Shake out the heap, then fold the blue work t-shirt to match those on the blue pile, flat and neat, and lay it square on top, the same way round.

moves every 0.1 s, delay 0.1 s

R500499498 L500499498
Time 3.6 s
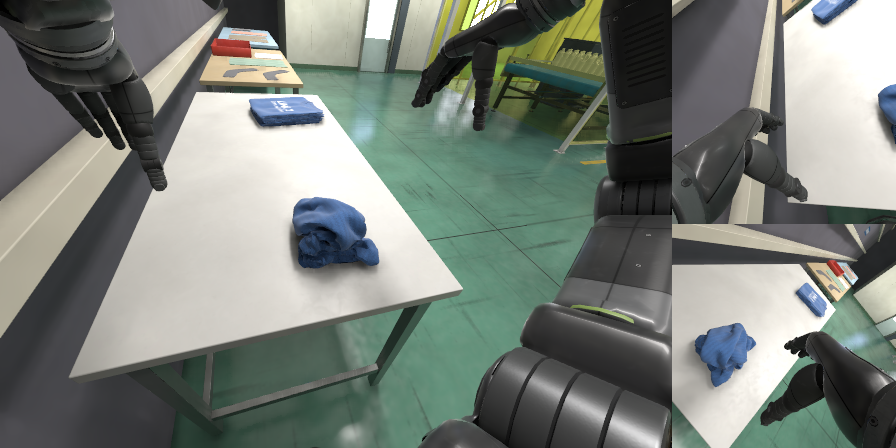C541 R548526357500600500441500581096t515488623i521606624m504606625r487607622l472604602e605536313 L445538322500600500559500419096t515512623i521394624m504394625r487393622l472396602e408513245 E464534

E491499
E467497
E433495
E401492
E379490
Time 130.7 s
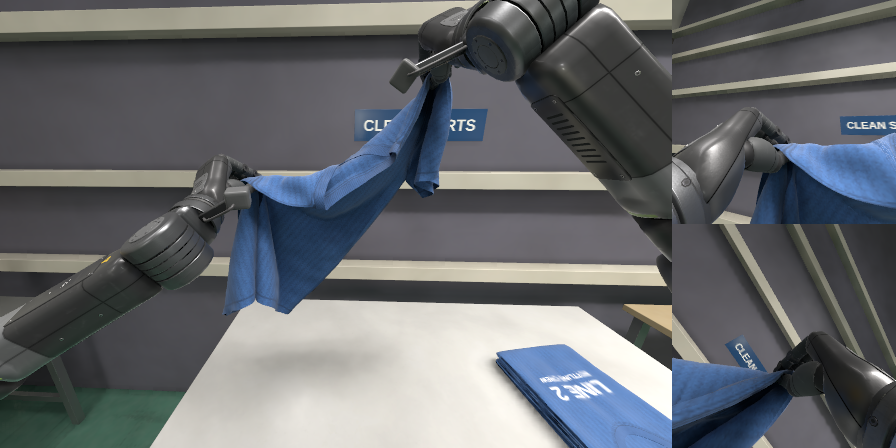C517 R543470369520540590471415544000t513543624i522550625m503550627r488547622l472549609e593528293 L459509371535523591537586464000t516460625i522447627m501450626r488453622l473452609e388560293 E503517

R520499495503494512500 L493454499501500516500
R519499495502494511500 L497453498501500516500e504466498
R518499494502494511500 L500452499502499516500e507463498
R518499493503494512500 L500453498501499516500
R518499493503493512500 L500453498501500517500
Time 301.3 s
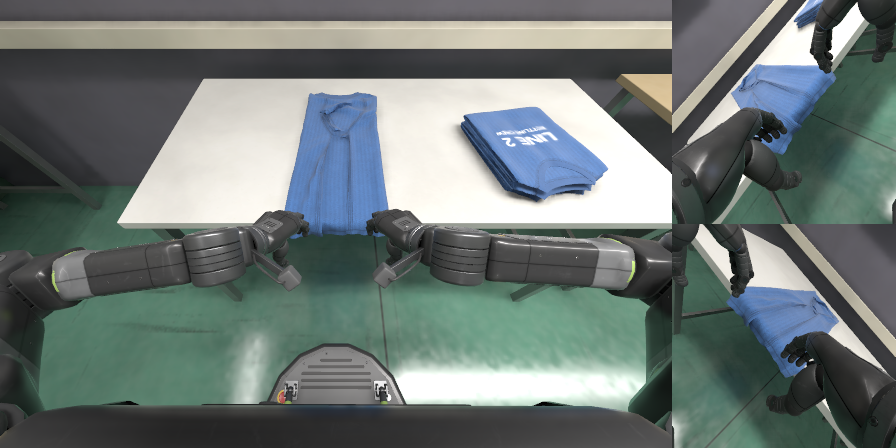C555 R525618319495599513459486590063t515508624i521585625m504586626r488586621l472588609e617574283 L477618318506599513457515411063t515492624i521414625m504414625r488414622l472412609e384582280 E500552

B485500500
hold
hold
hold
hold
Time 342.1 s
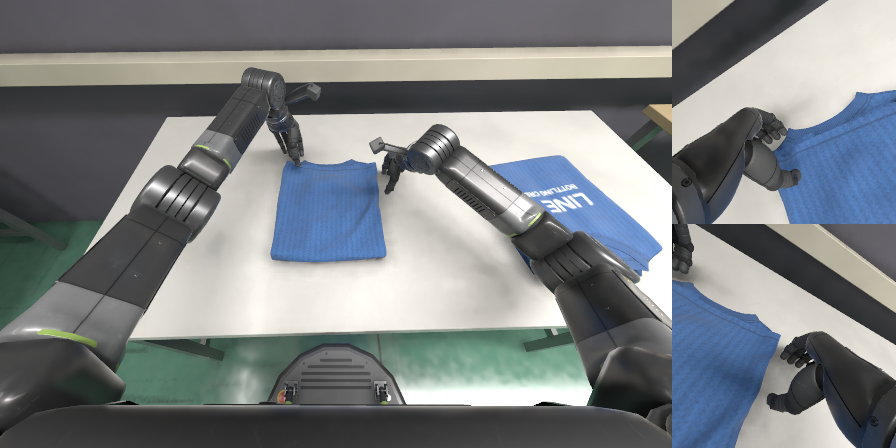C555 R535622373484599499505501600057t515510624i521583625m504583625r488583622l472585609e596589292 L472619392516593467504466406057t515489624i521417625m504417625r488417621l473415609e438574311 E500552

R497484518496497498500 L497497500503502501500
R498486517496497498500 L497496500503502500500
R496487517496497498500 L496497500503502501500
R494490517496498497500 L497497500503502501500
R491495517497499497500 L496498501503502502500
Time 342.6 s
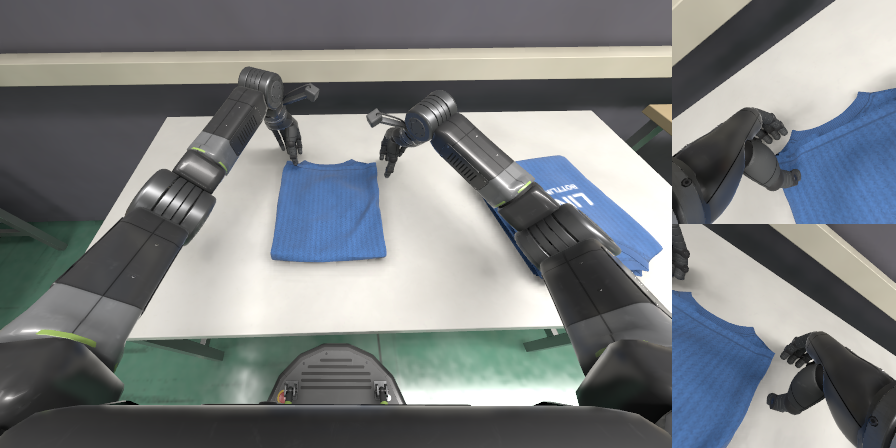C555 R534615383488599490499510600057t515510624i521583625m504583625r488583622l472585609e587581301 L471618392514595472501471404057t515489624i521417625m504417625r488417621l473415609e435576310 E500552

R488499517497500497500 L494498502504501503500
R486501517497500497500 L494498503504501503500
R486501517497500498500 L495498503504501503500
R486501517497500498500 L495498502504501503500
R487501516497499497500 L495499502504500503500
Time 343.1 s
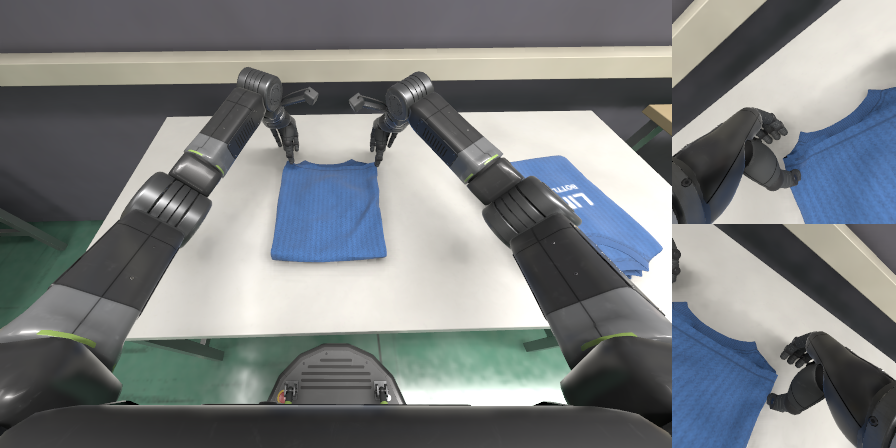C555 R527616392492598483500517599057t515510624i521583625m504583625r488583622l472585609e572575309 L468618395508597478500478402057t515489624i521417625m504417625r488417621l473415609e433576309 E500552

R491506510 L496505501503500502500
R495513505499500499500 L498511500
R499519501 L500515499
R500518499 L501514499
R501512498 L500509498
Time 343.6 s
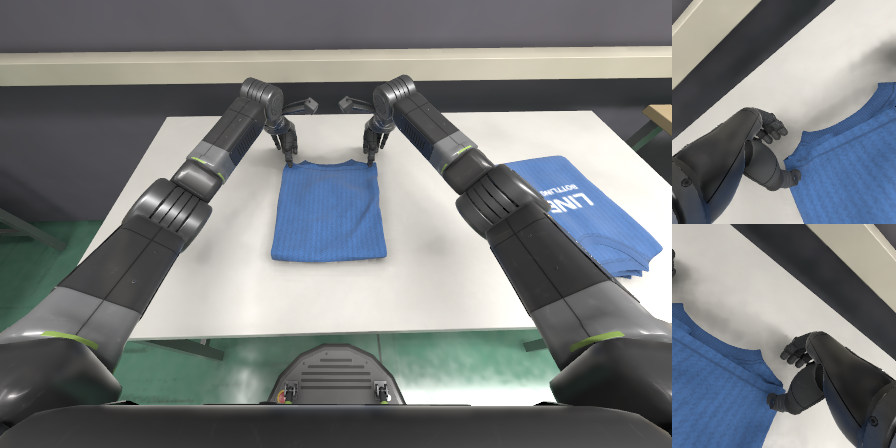C555 R524624395495598480499520598057t515510624i521583625m504583625r488583622l472585609e564574310 L467624396506598481501481402057t515489624i521417625m504417625r488417621l473415609e434579308 E500552

R500503499
hold
L500499499
hold
hold
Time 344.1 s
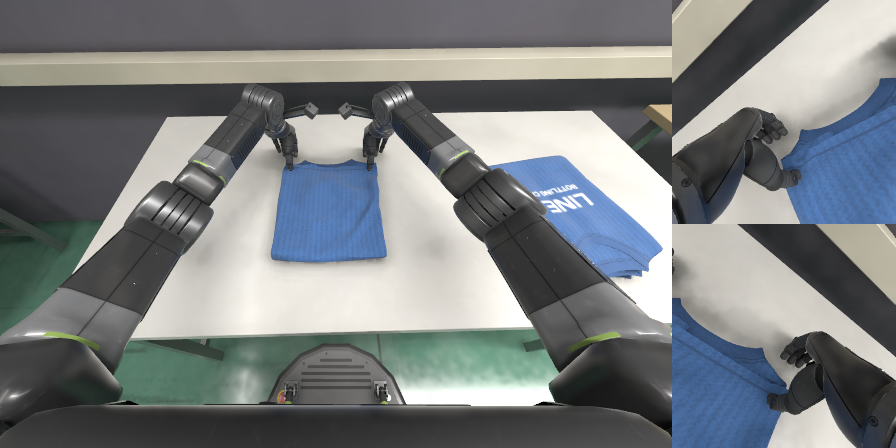C555 R524625395495598481499519598057t515510624i521583625m504583625r488583622l472585609e563575310 L467625396506598481501481402057t515489624i521417625m504417625r488417621l473415609e434580308 E500552

hold
R501500499 L500500499
R501501499 L500501499
R500503498 L501502498
R500502498 L501502498
R500501498 L500501499
hold
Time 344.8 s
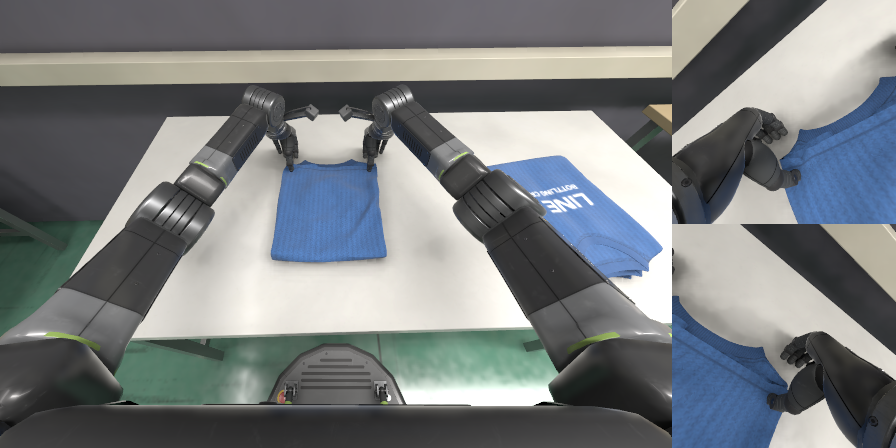C555 R524626395495598481499519598057t515510624i521583625m504583625r488583622l472585609e563575310 L467627395506598481501481402057t515489624i521417625m504417625r488417621l473415609e434580308 E500552

R500499499
hold
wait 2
Rm500501500
R500499498t500504500i500495500m500496500r500496500l500496500 L500499498t500495500i500505500m500504500r500505500l500505500
R500500497499500500500t500510500i500490500m500490500r500490500l500491500 L500500497499500500500t500490500i500510500m500510500r500510500l500511500
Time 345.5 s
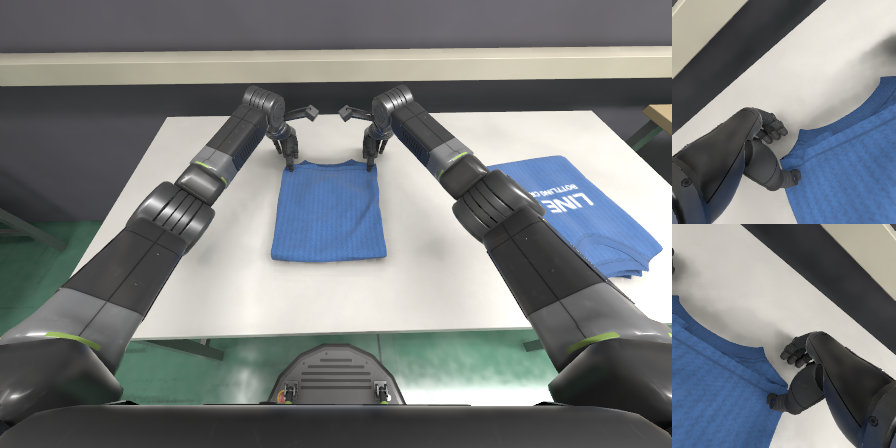C555 R524627395495598481499519598056t515511625i521582625m504582625r488582622l473584609e563575310 L467627396506598481501481402055t515489624i521418625m504418625r488418621l473416609e434580308 E500552

R501500496498500500500t500512500i500488500m500488500r500488500l500489500 L500500496498500500500t500488500i500512500m500512500r500512500l500513500
R500500496498500500500t500511500i500488500m500488500r500488500l500489500 L500500496498500500500t500489500i500512500m500511501r500512500l500511500
R500499496498500500500t500509500i500496500m500495500r500494500l500496500 L500499496498500500500t500491500i500505500m500504500r500505500l500505500
R500498496497500500500t500504500i500496500m500496500r500496500l500496500 L500499496497500500500t500497500i500504500m500505500r500504500l500503500
R500498496497500500500i500499500m500499500r500498500l500496500 L500499496497500500500t500496500
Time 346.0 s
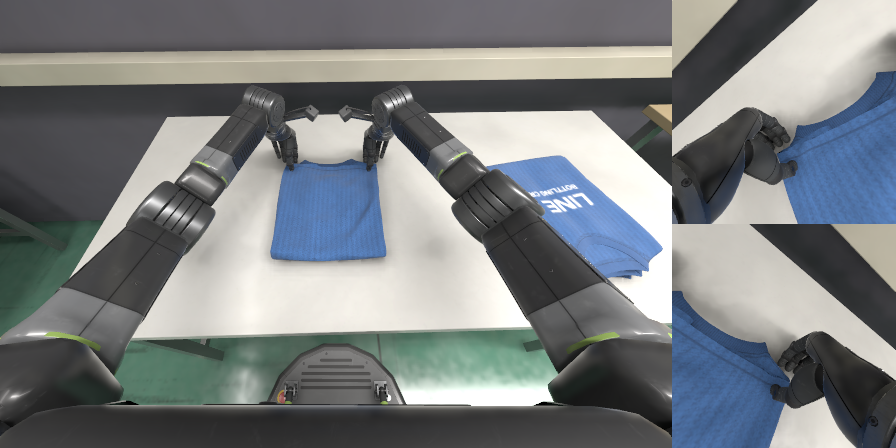C555 R524627394495597476499524597028t515525625i521568625m504568625r488568622l472571610e562575310 L467627394506597476501476403028t515475625i521433625m504431625r488432622l472431609e435579308 E500552

R500499496497500500500t501512497i500492499m500495499r500493500l500492500 L501499496497500500500t501493498i500504499r500506500l500505500
R500499496496500500500t502526491i500486496m500492497l500493500 L500499496496500500500t500499500i500501500r500501500l500501500
R500499496496500500500t503528489i499484495m500491497r500495500 L500499496496500500500t500499500r500499500l500499500
R500499496496500500500t501513496i499492498m500495499r500496500l500496500 L500499496496500500500t500501500
R500500496495500500500t500500501i500497500m500499501 L500499496495500500500
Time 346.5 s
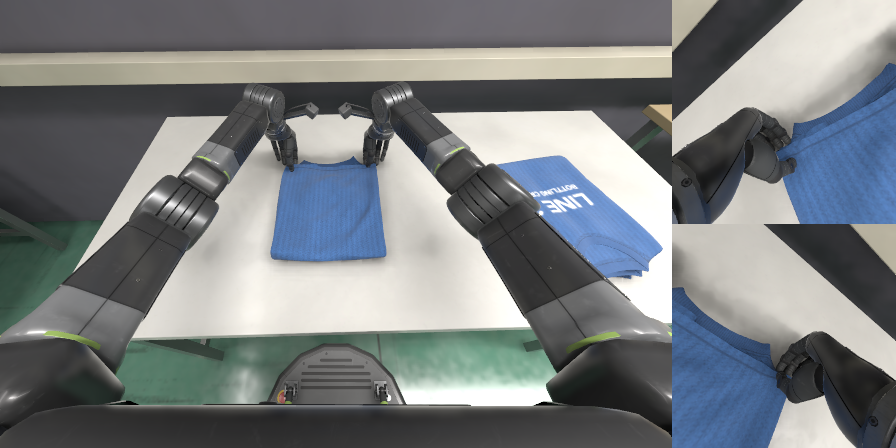C555 R524627392495595469499531595000t516545619i520558624m504559623r488560622l472562610e559573311 L467627392506595469501469405022t515472624i521435625m504434625r488434622l472432609e437577309 E500552

R500499496496500500500t500496502i500498500r500497500l500497500 L500499496496500500500t500501500
Rt500495502r500496500l500497500 Li500499500
Rt499494503i500500501m500499501l500497500
Rt499494502i500501501m500500501
Rr500499500l500498500
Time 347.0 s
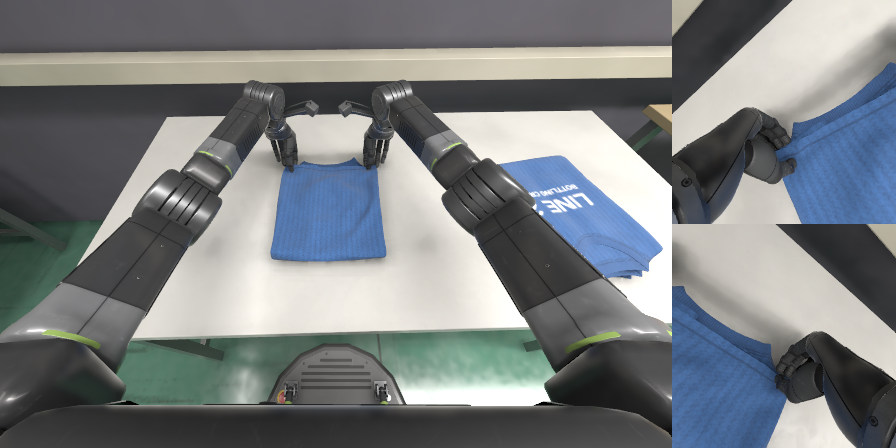C555 R524627391495594466499534594005t515538623i521557625m504558625r488555622l472557610e558571311 L467627391506594466501466406023t515472624i521435625m504434625r488434622l472432609e438576310 E500552

Rt500498501m500499500r500498500l500498500
Rt500498501 Li501499500
hold
R501499498
hold
Lm499500500
R500499499t500499500
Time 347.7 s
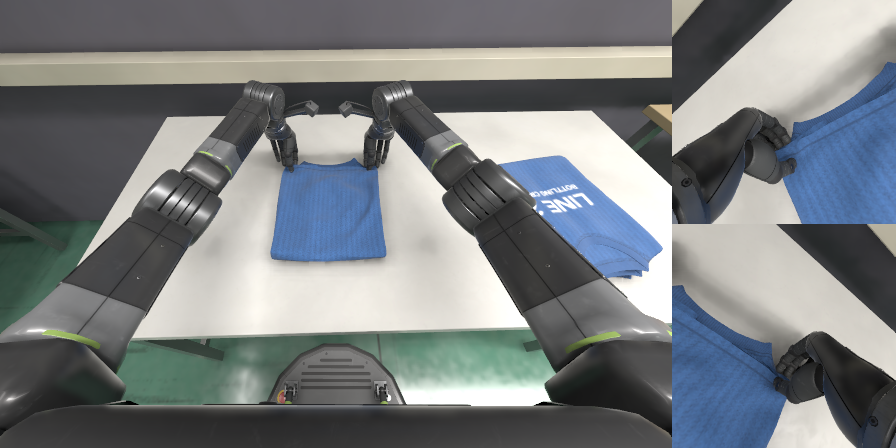C555 R525627391495594466499534594007t515535624i521557625m504557625r488553622l472555610e558572311 L467627391506594466501466406023t515473624i522434625m504434625r488434622l472432609e438576310 E500552

Li500499501
R500497499t500495501i501505501m500504501r499505500l500504500 Li499499501
R500494500t500487501i501514501m500514501r499516501l499514501
R500493501t500481501i500520501m500515501r500525500l500522500
R500493502t500483500i500517500m500517500r501519499l500518500
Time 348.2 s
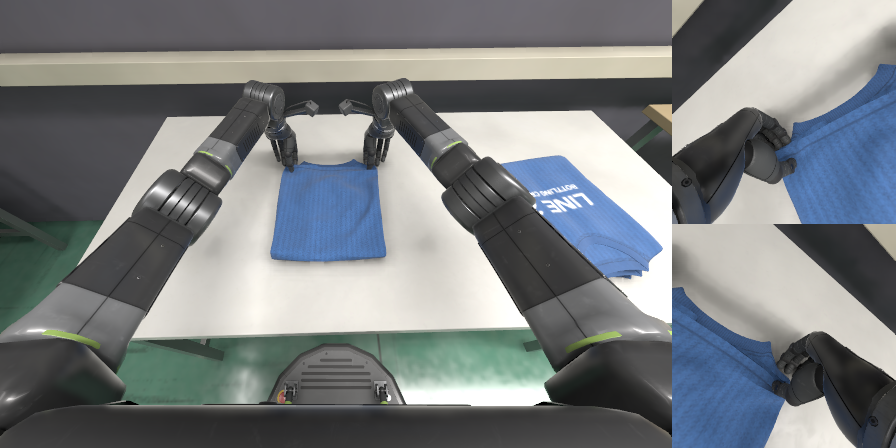C555 R525626392495594466499534594032t515523625i521571626m504569626r487569623l471569610e557570312 L467627391506594466501466406023t515473624i521435626m503434625r488434622l472432609e438576310 E500552

R500493501501500500500r501512499l501512499
R500493501l501507499 Li500498500
R501495500502500500500 Lm501500500
R499495499503500500500m500501500
hold
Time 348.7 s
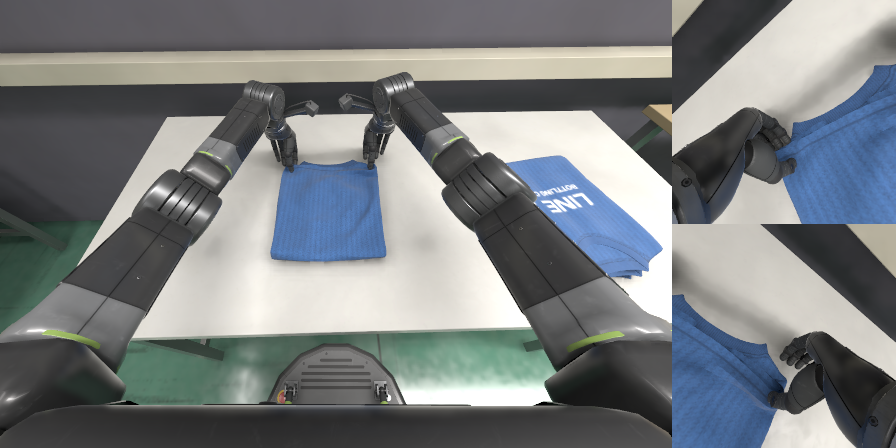C555 R524623393495595469499531595052t515513624i521580626m504580626r488581622l473583609e558570312 L467627391506594466501466406023t515473624i521435625m504434625r488434622l472432609e438576310 E500552

R500498497502500500500
R501498497503500500500
R501498497503500500500 Li501498500
R500498497502500500500
R500498497502500500500
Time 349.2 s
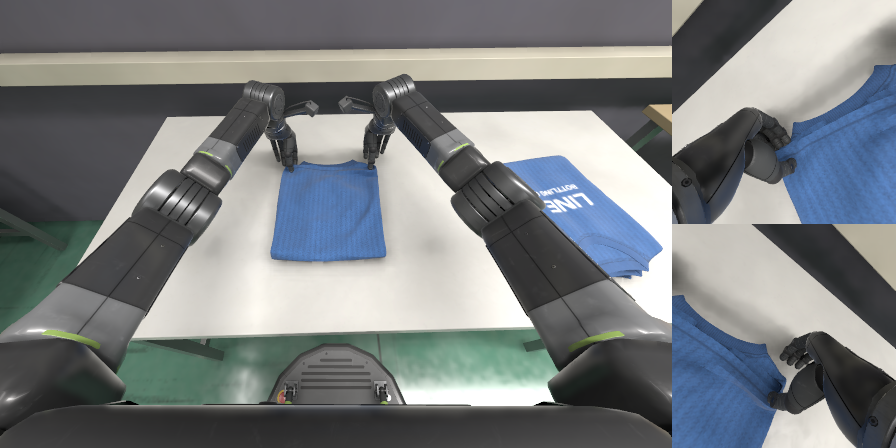C555 R525623392495596473500527596052t515513624i521580626m504580626r488581622l473583609e562573311 L467627391506594466501466406023t515473624i521434625m504434625r488434622l472432609e438576310 E500552

R500498497502500500500 Li500497501
R500498498502500500500e506501498 Lt500495499i500501500m500501500r500505500l500505500
R500499498502500500500e505499500 Lt501490498i499504499m500502499
Lt501488497i499506499m500503499
Lt501493498i500504499r500502500l500502500
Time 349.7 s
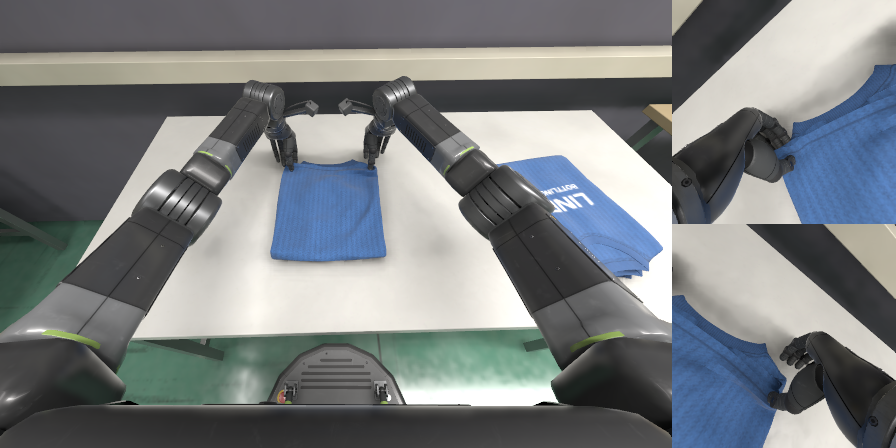C555 R524623392495597476499524597052t515513624i521580626m504580626r488581622l473583609e565574310 L467627391506594466501466406013t516465623i521437624m504436624r488438622l472436609e438576310 E500552

Lt500499500i500501500r500502500l500502500
Lt499502501m500501500
Lt499502501i500499500
Lm500500501r500501500l500501500
Lt500501500
Lt500502500
hold
R500495499 Lt500502501i500500501
R501486500
R501481501
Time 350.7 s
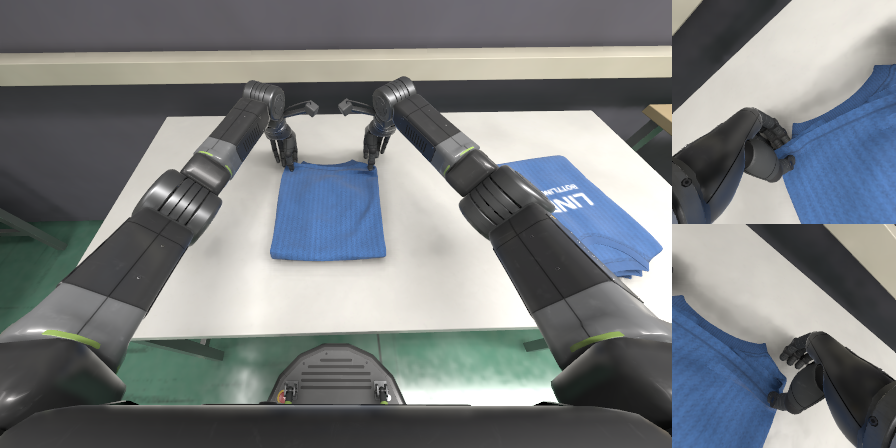C555 R524622392495597476499524597052t515513624i521580626m504580626r488581622l473583609e565573310 L467627391506594466501466406017t515468624i521436625m504437625r488441622l472439609e438576310 E500552

R500488500 Lm500501500r500501500l500501500
Lr500502500
Li500501500
Lt500499500l500501500
R500498498t500496500i500504500m500504500r500505500l500504500
R500498497t500491500i500510500m500510500r500510500l500508499 Lm500501500
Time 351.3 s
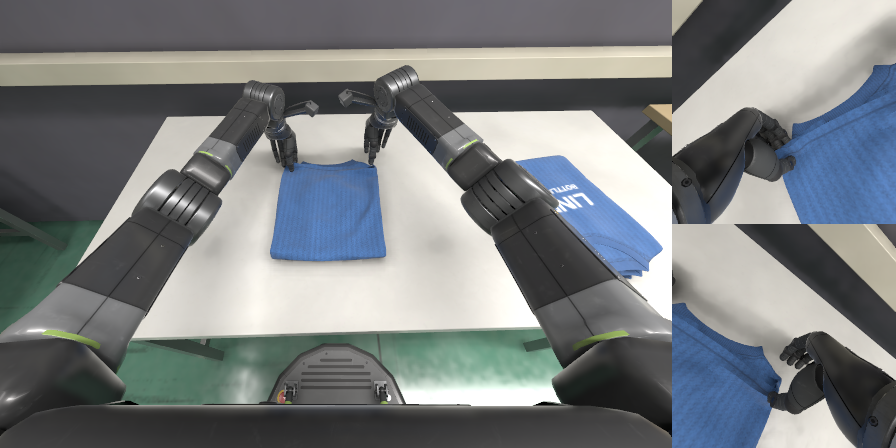C555 R524618392495597476499524597053t515513624i521580626m504580626r488581622l472583609e565571311 L467627391506594466501466406016t515468624i521437626m504438625r488443622l472440609e438576310 E500552

R501498496t500486500i500515500m500515500r500514500l500512498
R501499496501500500500t500483500i500516500m500517500r500516500l500513496
R500499496 Li500501500r500501500l501501500
R500498496l500505498
R500498496501500500500l500502499
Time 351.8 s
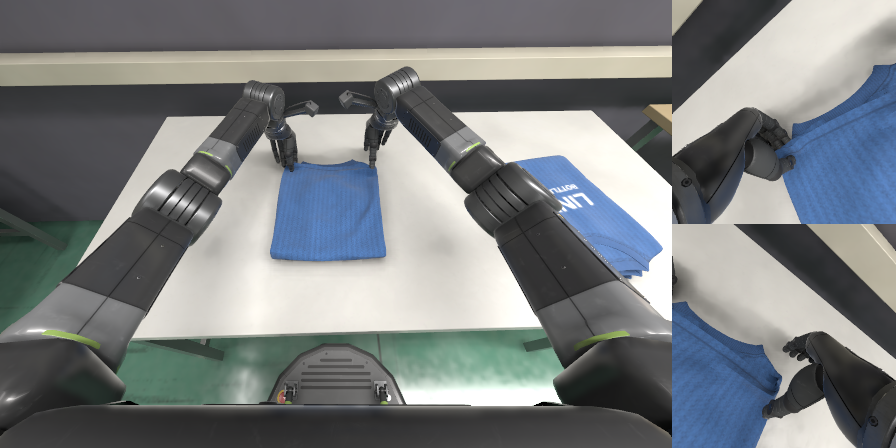C555 R525618391495597477499523597094t515492624i521601626m504601626r488601622l472600605e567573310 L467627391506594466501466406015t515468624i521438626m504438625r488443622l472441609e438576310 E500552

R500499495
R500499495 Lt500499500
R501498496501500500500
R500498496 Lm500501500
R500498496
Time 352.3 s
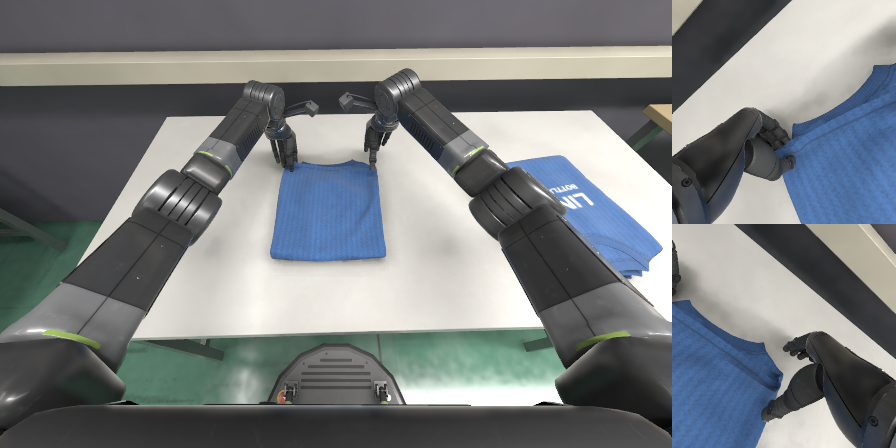C555 R525617390495598478500522598094t515492624i521601626m504602626r488602622l472600605e570574309 L467627391506594466501466406015t515468624i521438626m504438625r488444622l473442609e438576310 E500552

R500498496
R500498496501500500500 Li500501500l500501500
R500499496 Lr500501500
R500499496
R500499496 Lt500499500
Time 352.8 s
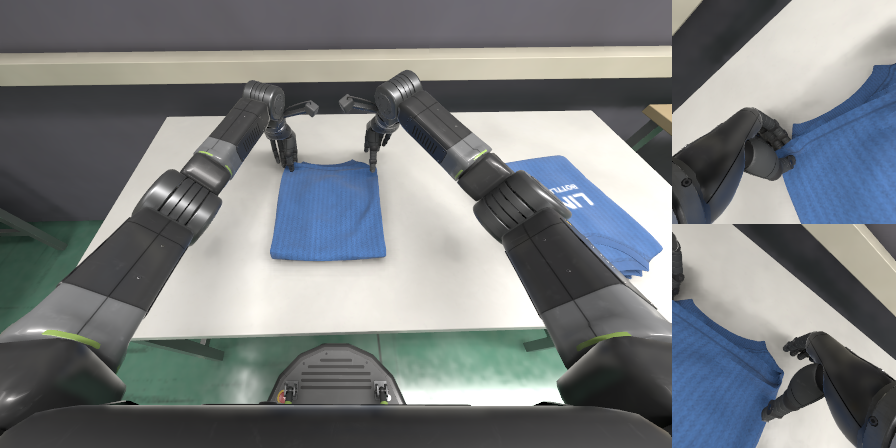C555 R525617388495598479499521598094t515492624i521601626m504602626r488602622l472600605e572575309 L467627391506594466501466406014t515468624i521438626m504439625r488444622l473443609e438576310 E500552

hold
Lm500501500
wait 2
Lt500498500i500501500
R500498499501500500500
Lm500501500r500501500l500501500
R500499499 Li500502499m500502499
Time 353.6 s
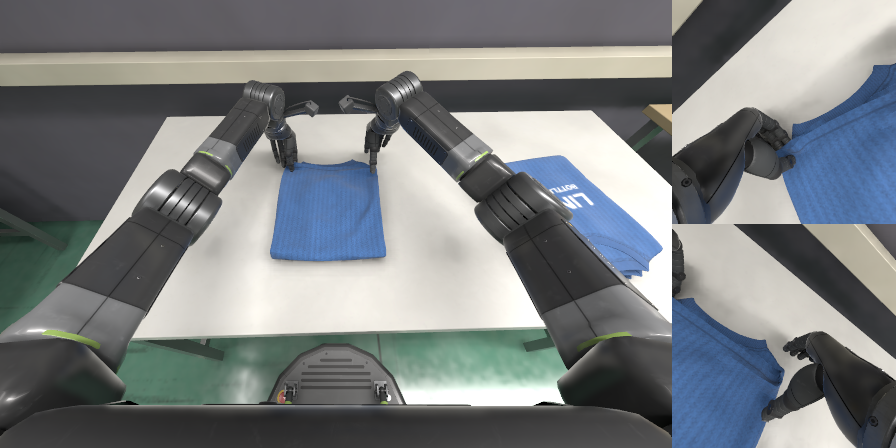C555 R525617388495598480499520598094t515492624i521601626m504602626r488602622l472600605e572575308 L467627391506594466501466406013t515467625i521438626m504439626r488445622l473443609e438576310 E500552

hold
L500499499
Lt500498499
hold
R500503499
R500508499
R500511499
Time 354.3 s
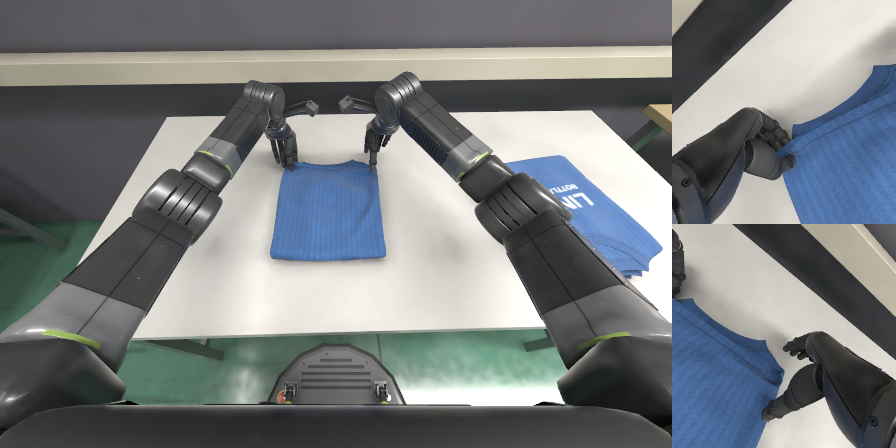C555 R525618388495598480499520598094t515492624i521601626m504602626r488602622l472600605e572576308 L467627391506594466501466406012t515467624i521440625m504440625r488446622l473444609e438575310 E500552

R500511499
R500511499
R500511498
R500507499
R500502499
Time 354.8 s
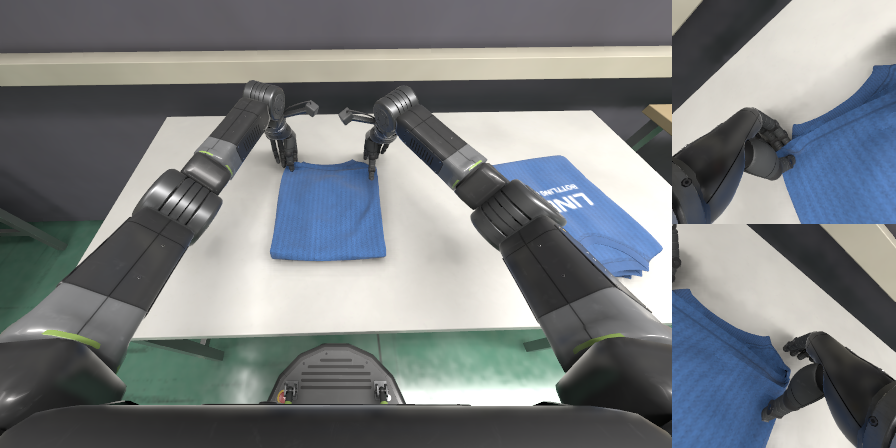C555 R525625387495598480499520598094t515492624i521601626m504602626r488602622l472600605e571579307 L467627391506594466501466406012t515467624i521440625m504440625r488446622l473444609e438575310 E500552

hold
hold
R500499501499500500500t500501500i500499500m500499500r500499500l500498501
R500499502t500507500i500494500m500494500r500494500l500494503
R500499502t500512500i500489500m500489500r500489500l500490504
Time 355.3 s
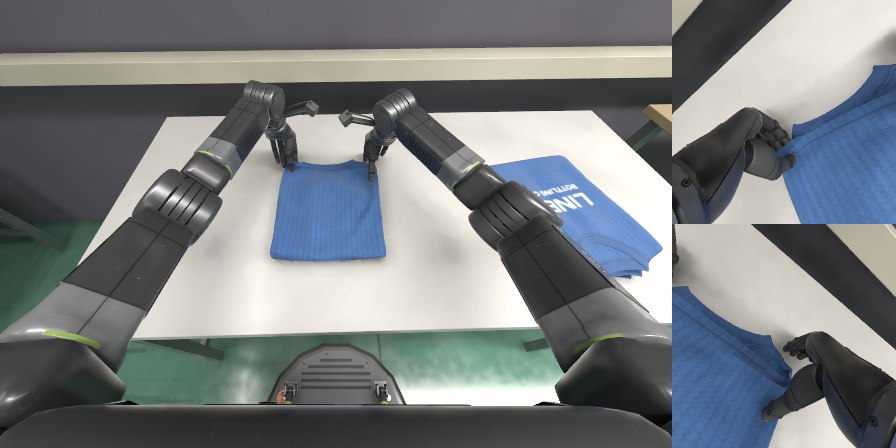C555 R524625388495598479499521598089t515495625i521598626m504600626r488599622l472597606e570579308 L467627391506594466501466406012t515467624i521440625m504440625r488446622l473444609e438575310 E500552

R500499502499500500500t500511500i500490500m500489500r500489500l500489503
R500499503t500511500i500491500m500489500r500489500l500490502
R500499503t500511500i500490500m500488500r500489500l500494500
R500500502500500500500t500510500i500491500m500490500r500490500l500495500
R500499502499500500500t500503500i500497500r500495500
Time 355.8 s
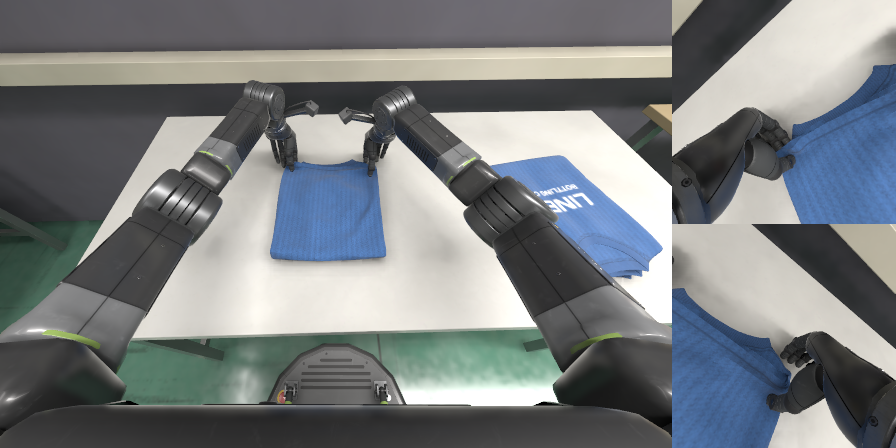C555 R525626390495597478499522597053t515513625i521581626m504580626r488581622l473582609e568577309 L467627391506594466501466406012t515467624i521440625m504440625r488446622l473444609e438575310 E500552

R500499503t500502500i500497500r500498500l500498500
R500499503t500503499i500497499m500498499r500495500l500495500
R500499502499500500500t501512498i500492499m500496499r500494500l500494500
R500499502t500501500i500498500m500499500r500499500l500499500
R500499502499500500500i500502500m500501500r500503500l500504500
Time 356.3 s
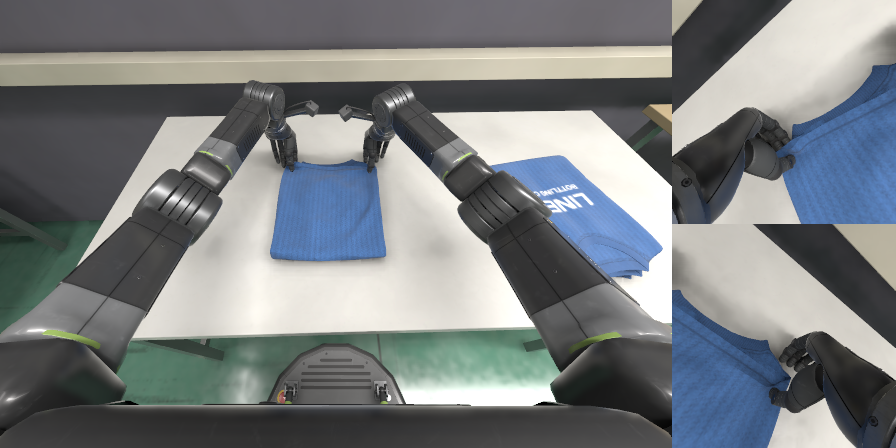C555 R525626392495597476499524597040t516521624i521575625m504576625r488575622l472576609e565575310 L467627391506594466501466406012t515467624i521440625m504440625r488446622l473444609e438575310 E500552

R500499502499500500500l500504500
R500499502499500500500
R500499502499500500500
R500499501
hold
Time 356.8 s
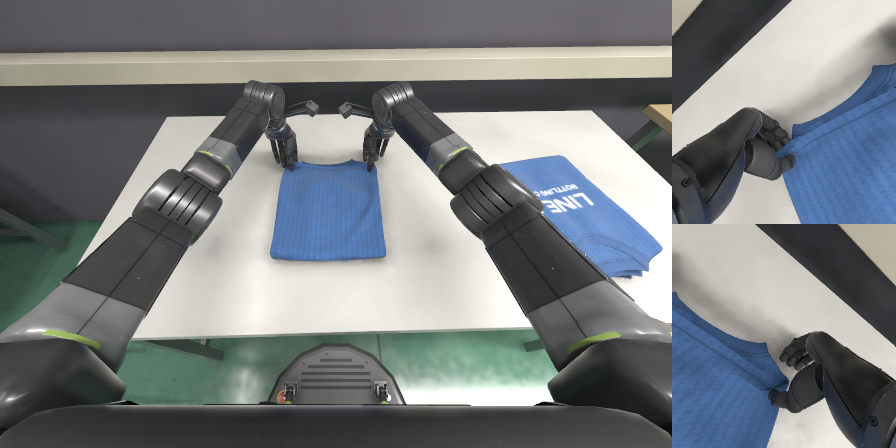C555 R524626393495596474499526596047t515516624i521578625m504578625r488578622l472580609e561573311 L467627391506594466501466406012t515467624i521440625m504440625r488446622l473444609e438575310 E500552

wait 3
R500500498499500500500t500504500i500497500m500498500r500497500l500498500 L500499498t500494499i500503500m500502500
R500500497498500500500t500506500i500495500m500496500r500495500l500495500 L500499498499500500500t501482494i500509497m500505498
R500500497498500500500m500496500r500494500 Lt503469486i499517493m500509496
R501500497t500505500i500495500m500496500r500494500l500495500 L500499498499500500500t505462479i499520491m500512495
R500500496499500500500t500504500i500496500m500496500r500494500l500495500 Lt505466480
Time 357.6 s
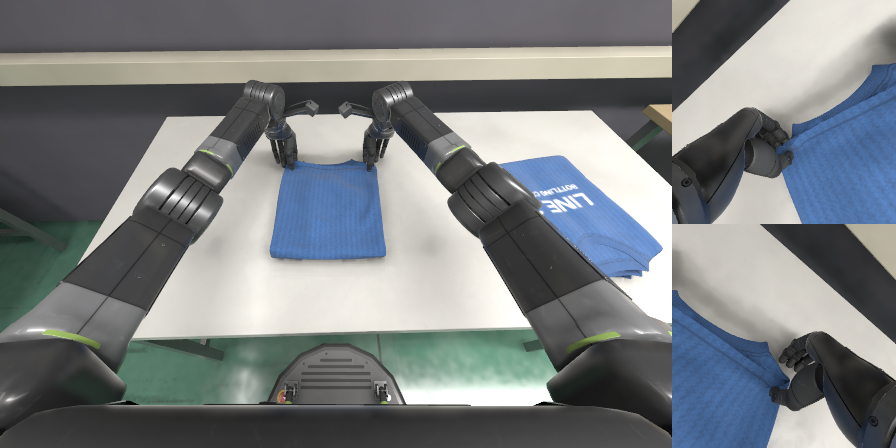C555 R525627393495596471499529596037t515521624i521573625m504574625r488572622l472575609e560573311 L467627391506594465501465406002t515460622i520442625m504443624r488446622l473444609e439575310 E500552

R500500496498500500500t500504500i500496500m500496500r500494500l500495500 L500499498499500500500t505466480i499521491r500501500l500501500
R500500496498500500500t500504500i500496500m500496500r500494500l500495500 Lt505467481i498522490m501511495r500502500l500502500
R500500495498500500500t500505500i500496500m500496500r500494500l500495500 L501499497499500500500i498523490r500502500
R500500495497500500500t500505500i500496500m500496500r500494500l500495500 Lr500502500l500502500
R500500496497500500500t500505499i500496500m500496500r500494500l500495500 L500500498499500500500t505468481i499525489m501512495
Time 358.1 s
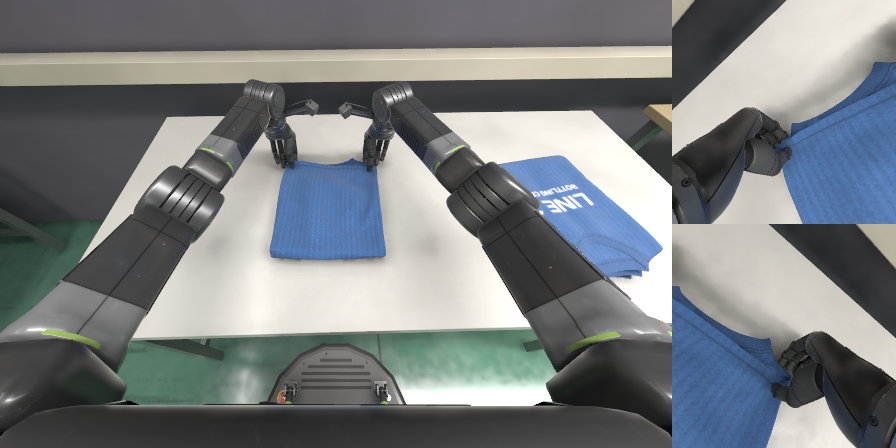C555 R524627391495595468499532595024t515528625i521566625m504567625r488563622l472567609e559572311 L467627391506593463501463407000t516455621i520441626m504444625r488448622l473446609e440574311 E500552

R500499496497500500500t500505500i500496501m500496501r500494500l500494500 L500500498r500501500
R500499496497500500500i500496500m500496500r500494499l500494500 L500500497499500500500r500501500l500501500
R500500496496500500500t500504500i500495500m500495500r500494499l500494500 Lt504467480i497526488m500513493r500502500l500502500
R500500496496500500500t500505500i500494500m500495500r500494500l501494500 L500500498499500501500m500513493
R500499496497500500500t500505500i500495500m500495500l501494500 L500500498
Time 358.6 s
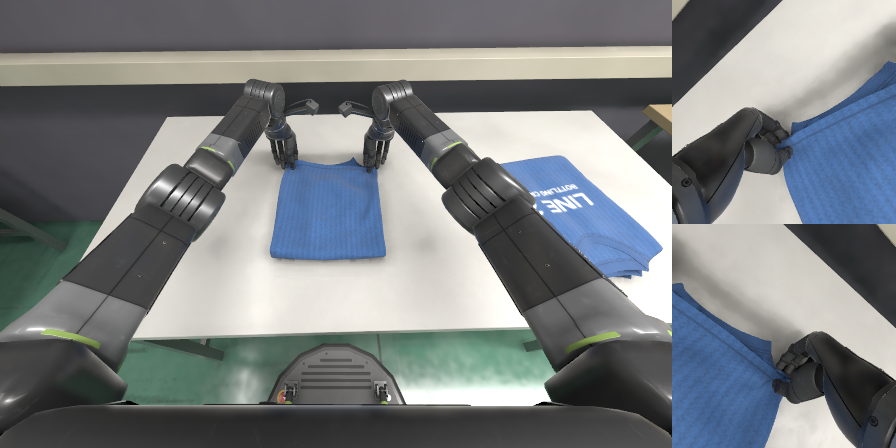C555 R524627390495592462499538592012t515533625i521560626m504560625r488553621l472558609e556570312 L467627390506592462501462408000t517454622i523441626m504444626r488450622l472448609e441573311 E500552

R501499496t500506500i500494500m500495500r500495500l500494500 L500500497499500500500
Rt500507500i500493500m500495500l500494500
Rt500508499i500492499m500495500 L500500497499500500500
Rt500508499i500491498m500494500
Rt500505498m500494499r500499500 L500501497499500500500
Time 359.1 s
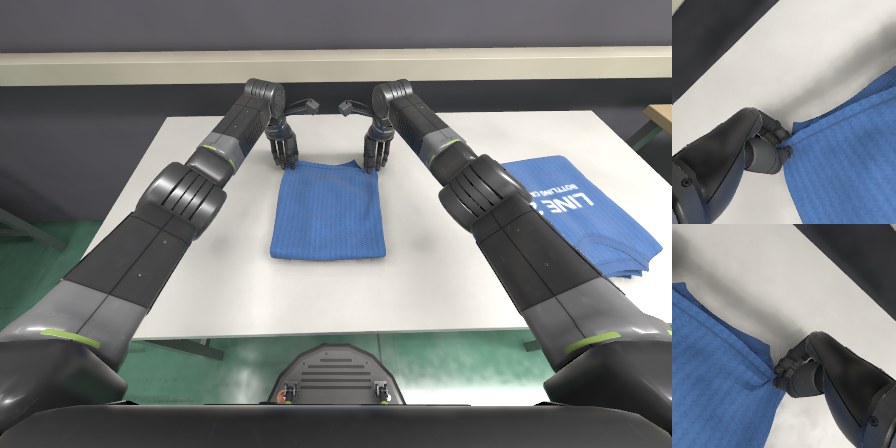C555 R525627389495592460499540592003t515536626i522554627m504554626r488548622l472550610e556570312 L467627390506592460501460408000t518454622i524441626m504444625r488450622l473448609e441573311 E500552

Ri499496499m500493499
Rt502523492i498489496m500494497
Rt504539483i497481492m501491495
Rt506550473i497474487m501488492
Rm501488492
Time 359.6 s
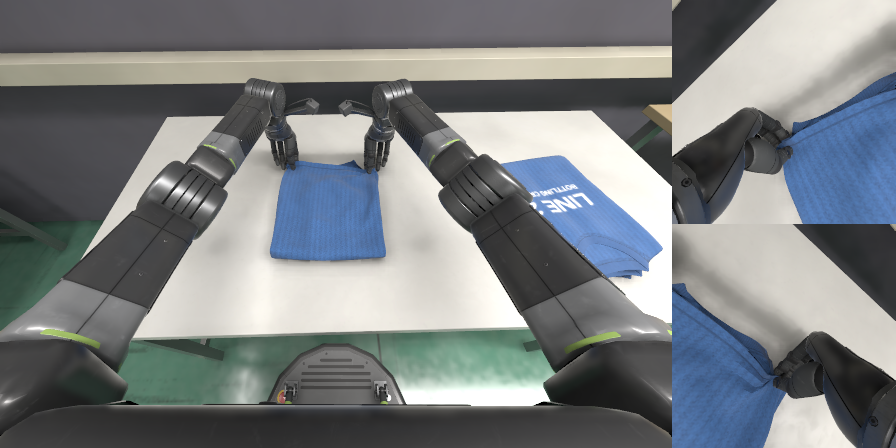C555 R525627389495592460499540592000t515537626i522550625m505551626r488547622l473549609e556570312 L467627390506591460501460408000t518454622i524441626m504444625r488450622l473448609e442572311 E500552

Ri496475487
Rt506546473
hold
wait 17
R501494499 L500495498
R501489498 L500489498
